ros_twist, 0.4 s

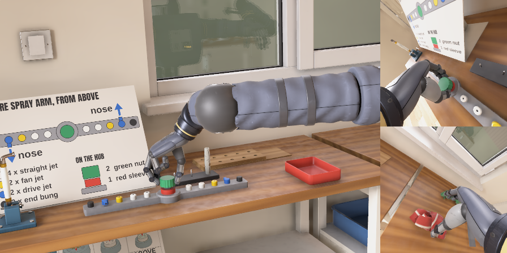R 557 -156 1052, 0 0 -100, 100 0 0, 96, tips 15 -12 123, 21 106 124, 4 106 125, -13 107 122, -28 104 102. L 482 616 854, 0 0 -100, -33 -94 0, 32, tips 14 -22 124, 24 -67 125, 6 -69 124, -10 -43 56, -22 -42 51. Base. Camera -806 761 1314, 96 -16 -24, -18 -98 -6

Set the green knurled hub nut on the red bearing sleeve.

right_twist: {linear: {x: 0.000, y: 0.000, z: 0.000}, angular: {x: 0.00, y: 0.00, z: 0.00}}
right_gripper: {position: 0.096}
right_thumb: {thumb_x: 0.000, thumb_y: 0.000, thumb_z: 0.000}
right_index: {index_x: 0.000, index_y: 0.000, index_z: 0.000}
right_middle: {middle_x: 0.000, middle_y: 0.000, middle_z: 0.000}
right_ring: {ring_x: 0.000, ring_y: 0.000, ring_z: 0.000}
right_little: {little_x: 0.000, little_y: 0.000, little_z: 0.000}
left_twist: {linear: {x: 0.000, y: -0.002, z: -0.001}, angular: {x: 0.00, y: 0.01, z: -1.63}}
left_gripper: {position: 0.017}
left_thumb: {thumb_x: 0.004, thumb_y: -0.001, thumb_z: -0.002}
left_index: {index_x: 0.000, index_y: 0.000, index_z: 0.000}
left_middle: {middle_x: 0.000, middle_y: 0.000, middle_z: 0.000}
left_ring: {ring_x: 0.000, ring_y: 0.000, ring_z: 0.000}
left_little: {little_x: 0.000, little_y: 0.000, little_z: 0.000}
cmd_vel: {linear: {x: 0.000, y: 0.000}, angular: {z: 0.000}}
